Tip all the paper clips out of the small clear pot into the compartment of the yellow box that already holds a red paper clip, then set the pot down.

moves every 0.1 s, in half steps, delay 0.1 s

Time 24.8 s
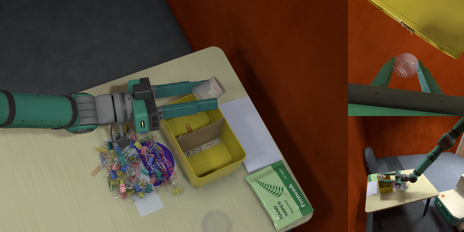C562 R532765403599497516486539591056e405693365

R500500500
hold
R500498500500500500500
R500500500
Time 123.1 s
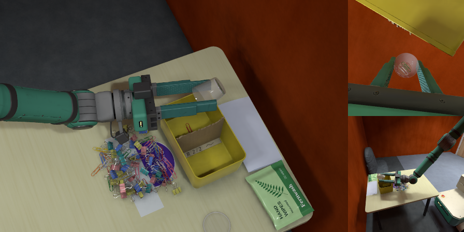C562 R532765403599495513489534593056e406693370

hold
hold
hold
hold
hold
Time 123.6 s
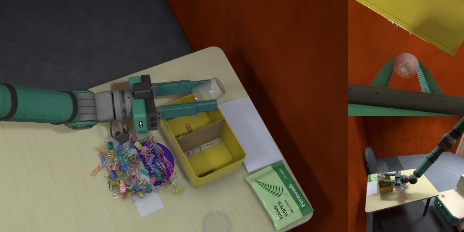C562 R532765403599495513489534593056e406693370

hold
hold
hold
hold
hold
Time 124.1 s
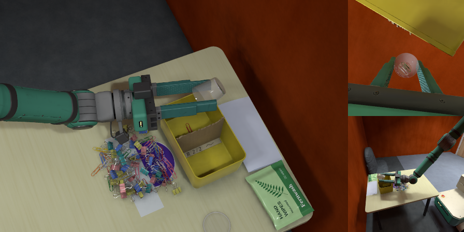C562 R532765403599495513489534593056e406693370

hold
hold
hold
hold
hold
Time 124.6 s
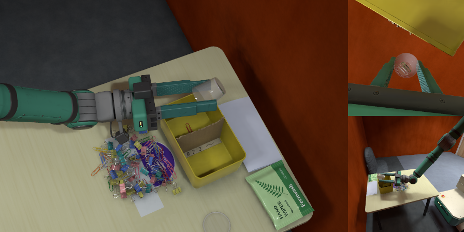C562 R532765403599495513489534593056e406693370

hold
hold
hold
hold
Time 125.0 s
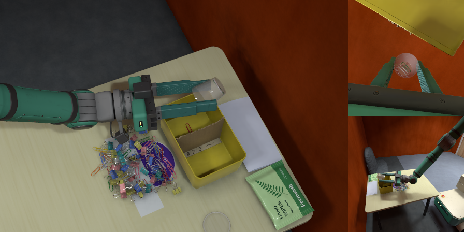C562 R532765403599495513489534593056e406693370

hold
hold
hold
hold
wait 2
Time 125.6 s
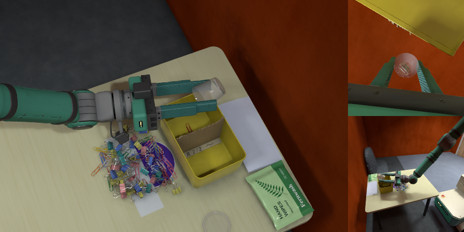C562 R532765403599495513489534593056e406693370

hold
hold
hold
hold
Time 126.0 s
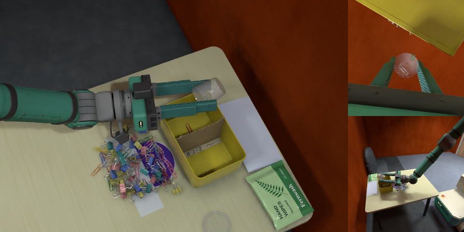C562 R532765403599495513489534593056e406693370

hold
hold
hold
hold
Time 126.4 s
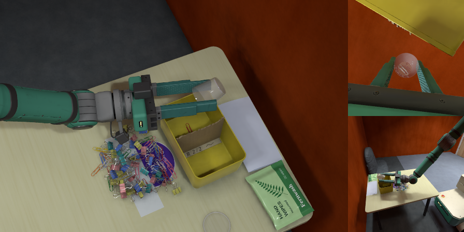C562 R532765403599495513489534593056e406693370

hold
hold
hold
hold
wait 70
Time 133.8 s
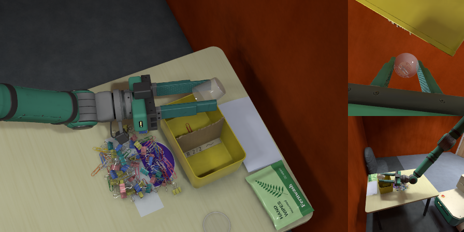C562 R532765403599495513489534593056e406693370

hold
hold
hold
hold
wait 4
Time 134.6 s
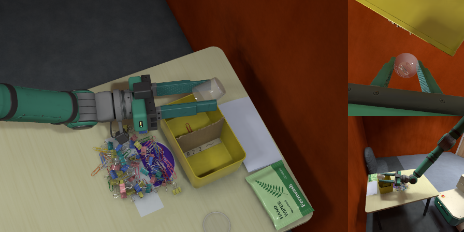C562 R532765403599495513489534593056e406693370

hold
hold
hold
hold
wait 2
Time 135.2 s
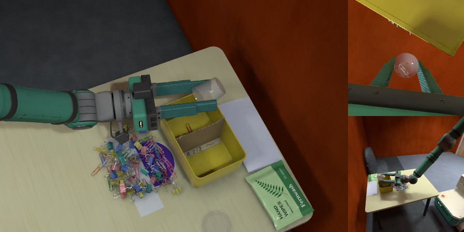C562 R532765403599495513489534593056e406693370

hold
hold
hold
hold
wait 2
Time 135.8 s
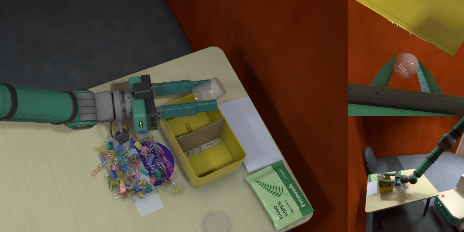C562 R532765403599495513489534593056e406693370

hold
hold
hold
hold
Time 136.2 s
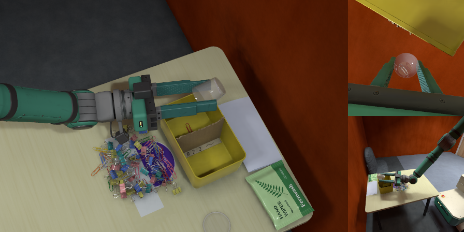C562 R532765403599495513489534593056e406693370

hold
hold
hold
hold
hold
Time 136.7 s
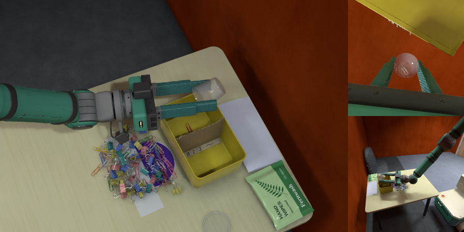C562 R532765403599495513489534593056e406693370

hold
hold
hold
R500498500500500500497
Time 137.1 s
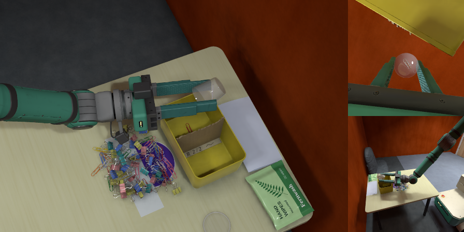C562 R532765403599495513489534593055e406693370

R500498500500500500497
hold
R500500500500500500497
hold
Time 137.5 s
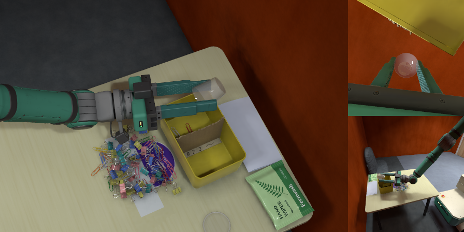C562 R532765403599495513489534593055e405693369

hold
R500500500
hold
R498498503491496499500
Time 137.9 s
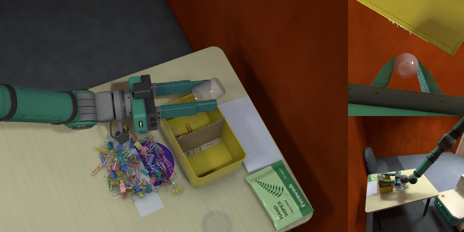C562 R532765403599495513489534593055e405693369

R492496509476488497500
R486496515461480495500
R481496524449472492500
R477498526441468490500e500486427
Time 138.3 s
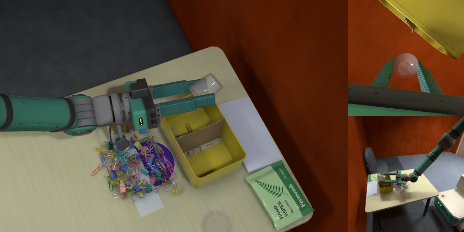C562 R529765406597497524481554582055e404693363

R473502528436466490500
R469506528436466490500
R468510530438466491500
R468512530437466492500
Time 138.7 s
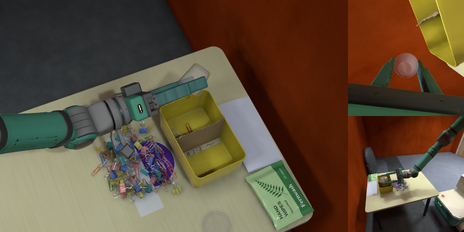C562 R523765412588507546471585543055e403690348

R466514529435466491500
R465516528436466490500
R465518528438466491500
R465522528438466491500
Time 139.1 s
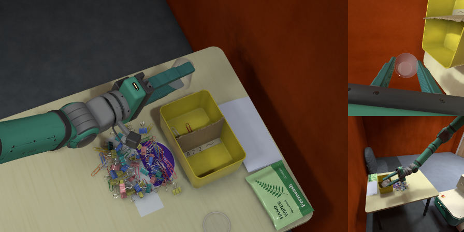C562 R516769418577527559473596492055e402686336

R467522524438466491500
R465526523438468491500
R465526523437468492500
R466528521437468492500e477522519
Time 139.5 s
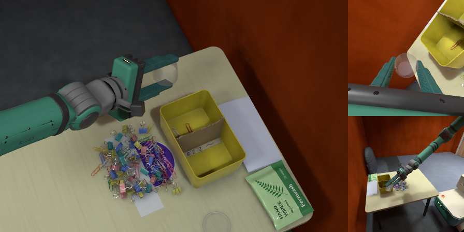C562 R508774423565549558488582444055e398686332

R469530516438468491500e488518523
R469532516438468491500e501512526
R472530511438468491500e515504525
R472532511437468492500
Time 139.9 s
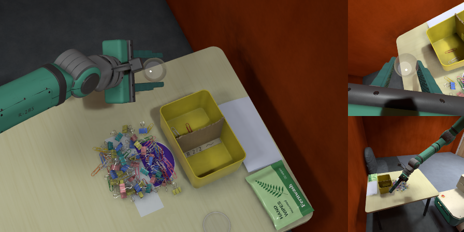C562 R502780427556570544510547412055e395690337

R476534509437468492500
R477538512447474491500
R476546513462482493500
R478548513476490497500e503512542
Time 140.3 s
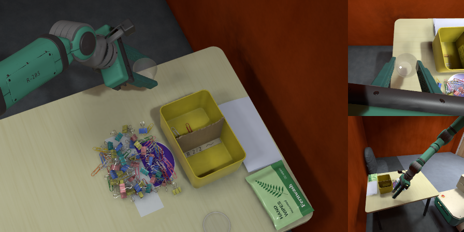C562 R497788429554581524532507405055e402689343

R488542509e496512533
R491532506e495510520
R497520501e497504512
R499512502e499502506
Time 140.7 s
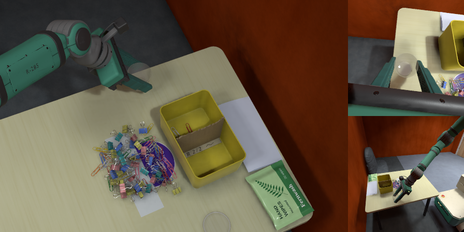C562 R494796431554582520535500406055e403691350

R500504500500498500500e499500502
Re498500499
hold
hold
R500500500500500500517
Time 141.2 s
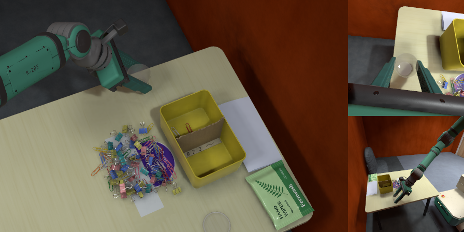C562 R494797431554582520535500406055e402691351

hold
hold
hold
R496492500500502500505
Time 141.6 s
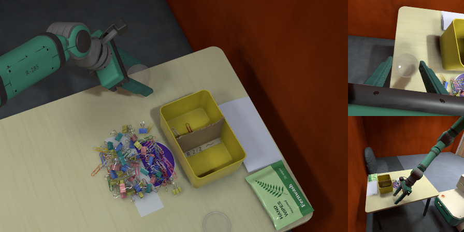C562 R494797431554582520535500406072e403691351

R489476496
R481458493
R474440489
R470428489
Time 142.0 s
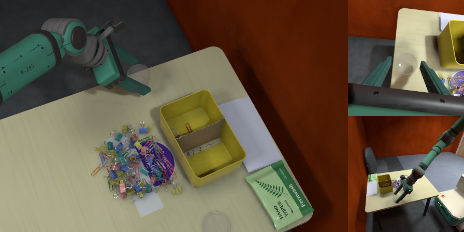C562 R492792430554582519535500406077e401691347

R472422488
R477428491e489486456
R485436493e495488466
R492454498e501490479
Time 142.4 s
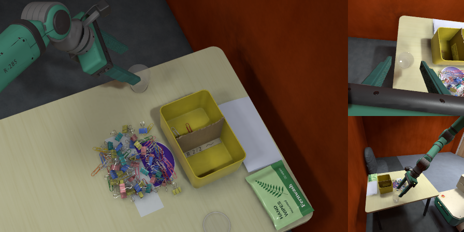C562 R486777428554582520535500406077e397689336

R498478499
hold
hold
R518484490501500503513
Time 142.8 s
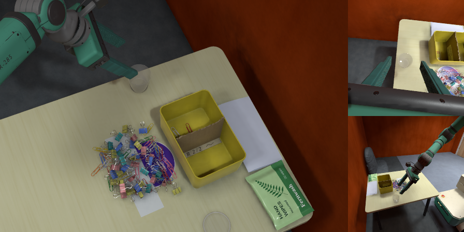C562 R484771427554582519535500406077e397687333

R537468478499500506526
R555458463498498508500
R566454456497498510513
R575456449497500510500e558448481
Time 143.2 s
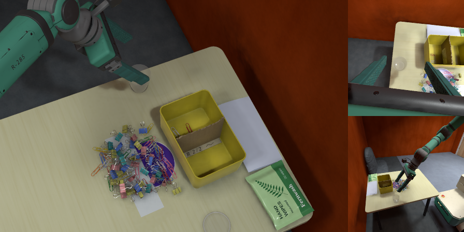C562 R491765423551584519535500406103e404682330

R574460451497500510512e552450487
R564470457498500508500
R549478469
R525490485499500502500
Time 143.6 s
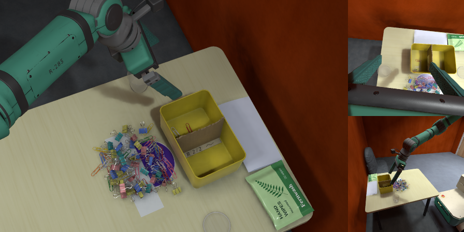C562 R507757412545588517535500406128e416671327

R509496494
hold
hold
hold
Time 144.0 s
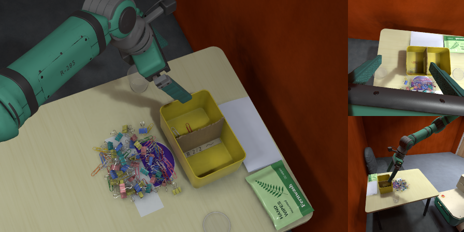C562 R510755410544588517535500406128e418669327

hold
hold
hold
hold
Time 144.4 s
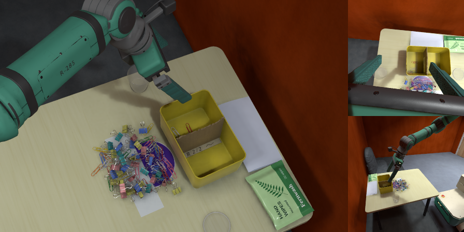C562 R510755410544588517535500406128e418669327

hold
hold
hold
hold
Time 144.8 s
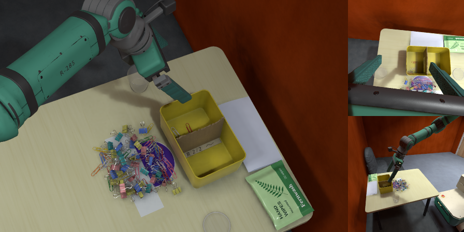C562 R510755410544588517535500406128e418669327

done
